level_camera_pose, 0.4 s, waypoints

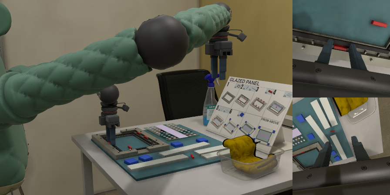R 252 142 1176, 0 100 0, 29 0 -96, 46. L -166 438 1387, 0 100 0, 43 0 -90, 37. Camera 476, -1 18 98, 100 3 0
R563536544500600500529500404046 L459610597500600500543500410037

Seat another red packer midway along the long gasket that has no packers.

L460605596500600500543500410037
